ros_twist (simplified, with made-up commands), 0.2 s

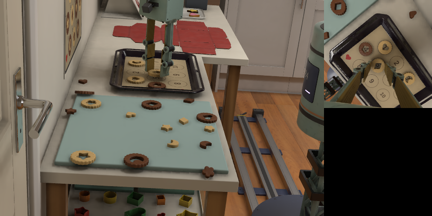R 630 -31 842, -1 0 -100, 71 -70 -1, 55. Camera 685 1638 1399, -4 -92 -39, -100 2 7

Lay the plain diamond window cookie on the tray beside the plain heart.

twist: {linear: {x: 0.000, y: -0.003, z: -0.010}, angular: {x: 0.00, y: 0.00, z: 0.00}}
gripper: {position: 0.053}
